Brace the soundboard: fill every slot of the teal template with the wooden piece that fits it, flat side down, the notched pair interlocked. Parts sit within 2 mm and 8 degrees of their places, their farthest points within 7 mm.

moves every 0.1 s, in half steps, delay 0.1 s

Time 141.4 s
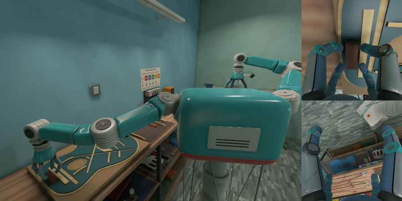C516 R644555489499600499401500515126t500427623i572500623m500572623r428500623e705521455 L378622378499600500479500598048t500530623i530500623m500469623r470500623e451569371

hold
hold
L500490500e500508503
L500484500e500508503
L500478500e502502501
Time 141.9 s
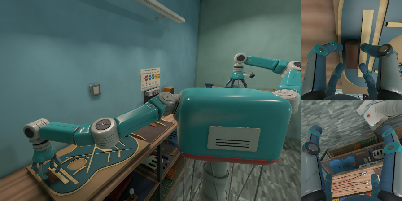C516 R644555489499600499401500515126t500427623i572500623m500572623r428500623e705521455 L378621378499600500479500598048t500531623i531500623m500469623r469500623e451570371

L501474498e500498500
L500480500
hold
hold
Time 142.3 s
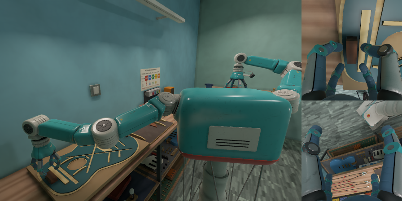C516 R644555489499600499401499515126t500427623i572500623m500572623r428500623e705521455 L378617378499600500479500598048t500531623i531500623m500469623r469500623e451569371

L501498498
hold
hold
L498498499 B501499500
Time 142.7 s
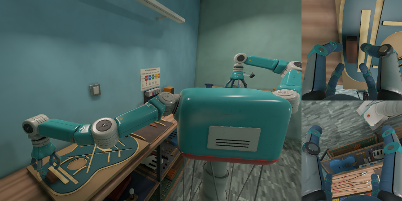C516 R644555489499600499401500515126t500427623i572500623m500572623r428500623e705521455 L378617378499600500479500598048t500531623i531500623m500469623r469500623e451569371

B509499500
B524499500
B538500505
B546501510
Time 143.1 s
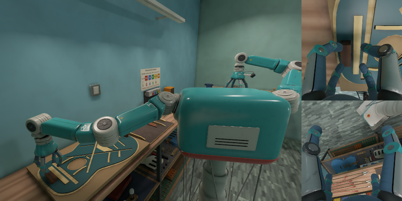C516 R647554491499600500401500517126t500427623i572500623m500572623r428500623e707521457 L379617385499600501481499598048t500531623i531500623m500469623r469500623e451569379

R498500506 B546502510
B539502510
B526502508
hold
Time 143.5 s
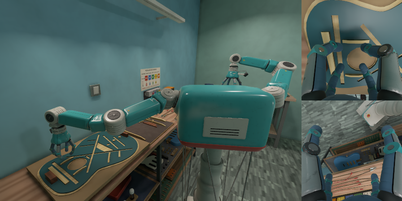C516 R649555513499600499401499516126t500427623i572500623m500572623r428500623e709521477 L382616404499600499480500598048t500531623i531500623m500469623r469500623e454569396

hold
hold
hold
hold
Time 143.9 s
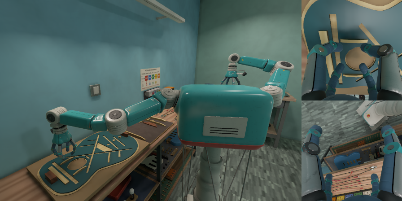C516 R649555515499600499401499515126t500427623i572500623m500572623r428500623e709520481 L383617403499600500479500598048t500531623i531500623m500469623r469500623e455569397

hold
hold
hold
hold
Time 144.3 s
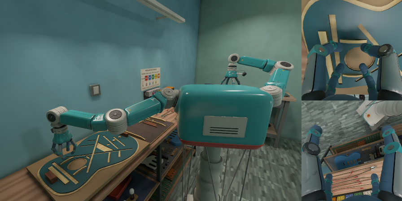C516 R649555515499600499401500515126t500427623i572500623m500572623r428500623e709521481 L383617404499600500479500598048t500531623i531500623m500469623r469500623e455569397

L504498505500506500500t500502500i502500500m500498500r498500500 B500500500
L507498510500514500500t500510500i510500500m500490500r490500500
L521498526500530500500t500512500i512500500m500488500r488500500
L535498544500546500500
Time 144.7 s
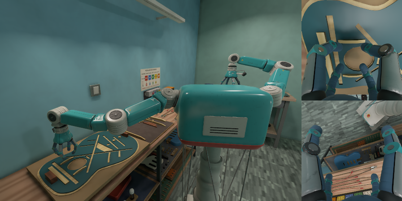C516 R649555515499600499401500515126t500427623i572500623m500572623r428500623e709521481 L384617405499600500484500599053t500533623i533500623m500467623r467500623e456569397

L549498562500552500500
L558498573500554500500e523522480
L563498580501556498500i501500500e517522488
L564498581501556498500e516516489
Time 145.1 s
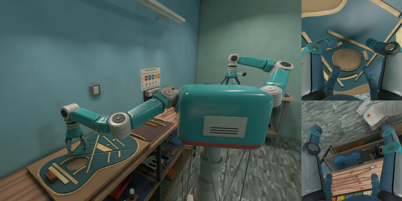C516 R649555515499600499401500515126t500427623i572500623m500572623r428500623e709521481 L393617418498600500521500598072t500543623i543500623m500458623r457500623e461573392

L564498581500554500500e509512494
L566498579500554500500e506512499
L566498579501554498500
L566498579501554498500
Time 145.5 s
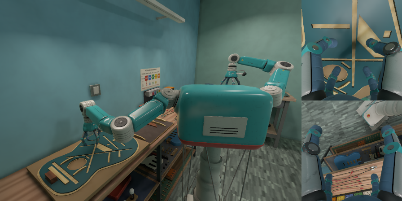C516 R649555515499600499401500515126t500427623i572500623m500572623r428500623e709520481 L408617435499600500559501581072t500543623i543500623m500457623r457500623e463576390

L566498579500556497500
L567498578498556499500
L567498578500554500500e481508526
L567498578501554498500
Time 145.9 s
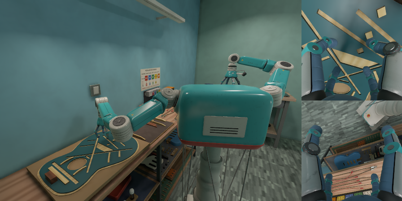C516 R649555515499600499401500515126t500427623i572500623m500572623r428500623e709520481 L422617453499600500587501549072t500543623i543500623m500457623r457500623e461576393

L567498578501554498500
L568498576501554498500
L569498574500554500500
L571498576500556500500
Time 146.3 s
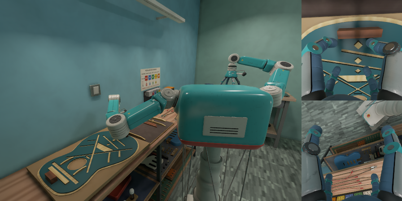C516 R649555515499600499401500515126t500427623i572500623m500572623r428500623e709521481 L437617470500600500599500510072t500543623i543500623m500457623r457500623e455577401

L571502576501556498500
L569506574501554498500
L570508573500554500500
L572512574500556500500e470492587
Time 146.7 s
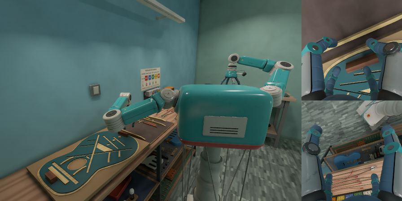C516 R649555515499600499401499515126t500427623i572500623m500572623r428500623e709521481 L452618486500600500595500469072t500543623i543500623m500457623r457500623e447575415

L573514572501554498500e476492592
L573516572501554498500e482488601
L573516572500554500500
L573516572500554500500
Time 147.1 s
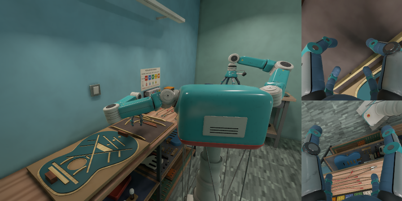C516 R649555515499600499401499515126t500427623i572500623m500572623r428500623e709520481 L469621503500600500574500433072t500543623i543500623m500457623r457500623e442572436

L571514568501554498500
L569514564501554498500e513510600
L562512554501552498500e521532586
L551510546500550500500
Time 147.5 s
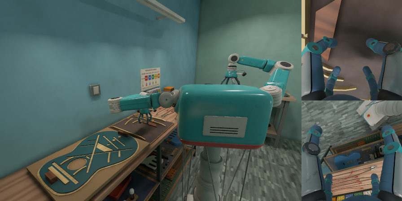C516 R649555515499600499401499515126t500427623i572500623m500572623r428500623e709520481 L484625518499600500541500409072t500543623i543500623m500457623r457500623e442569459

L531504528500536500500
L518500513501522498500
L508500503501510498500
hold
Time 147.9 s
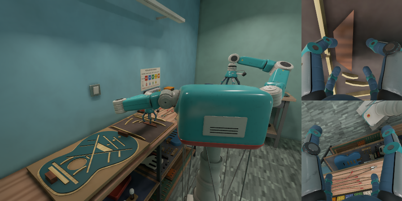C516 R649555516499600499401499515126t500427623i572500623m500572623r428500623e709521481 L492626525500600500515500401072t500543623i543500623m500457623r457500623e445574470

L500498500
L500496500500500500500
hold
hold
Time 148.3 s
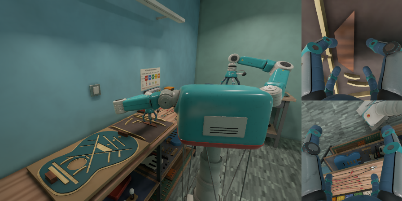C516 R649555515499600499401500515126t500427623i572500623m500572623r428500623e709521481 L492627525500600500513500401072t500543623i543500623m500457623r457500623e445575470

L498498499
hold
L500502497
L500512497
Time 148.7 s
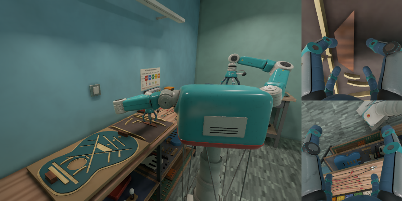C516 R649555515499600499401500515126t500427623i572500623m500572623r428500623e709521481 L492627525500600500513500401072t500543623i543500623m500457623r457500623e445575470

L500520497
L500524497
L500520497
L501514498
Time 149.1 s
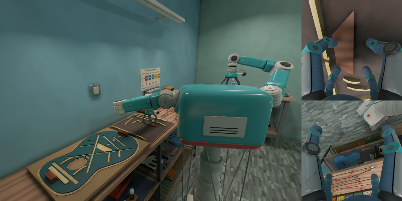C516 R649555515499600499401500515126t500427623i572500623m500572623r428500623e709521481 L492631525500600500513500401072t500543623i543500623m500457623r457500623e445577469

L500508500
hold
L498500496
L493500492
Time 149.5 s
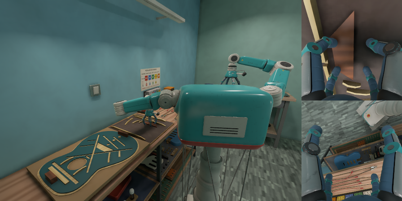C516 R649555515499600499401499515126t500427623i572500623m500572623r428500623e709521481 L492633525500600500513500401072t500543623i543500623m500457623r457500623e446578469

L491500488
L489500484
L489500484
L491500488i498500500
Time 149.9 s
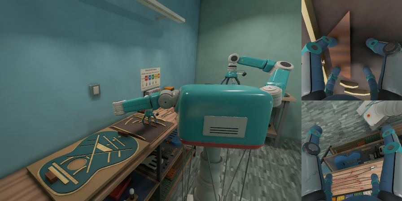C516 R649555515499600499401499515126t500427623i572500623m500572623r428500623e709521481 L491633523500600501513501401072t500543623i544500623m500457623r457500623e445576467

L494498491
L496494495
L500488497
L502482501
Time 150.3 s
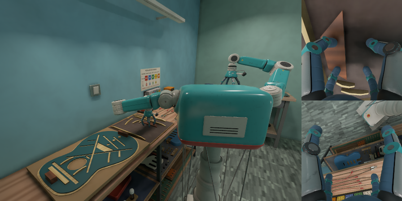C516 R649555515499600499401500515126t500427623i572500623m500572623r428500623e709521481 L489633522500600500513500401073t500543623i543500623m500457623r457500623e444575465

L505482504
L509486512i501500500
L510492513
L509496512
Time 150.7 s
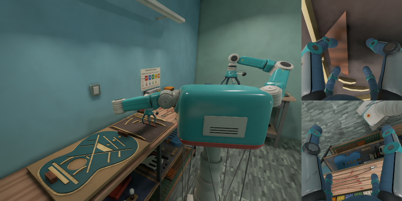C516 R649555515499600499401500515126t500427623i572500623m500572623r428500623e709521481 L491630523500600500513500401073t500543623i542500623m500457623r457500623e444574467

L507498508
hold
hold
hold
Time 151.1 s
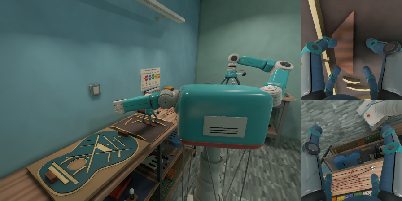C516 R649555515499600499401500515126t500427623i572500623m500572623r428500623e709521481 L492630525500600500513500401073t500543623i543500623m500457623r457500623e445575469

L500492500
L500488500
L500484500
L500482497
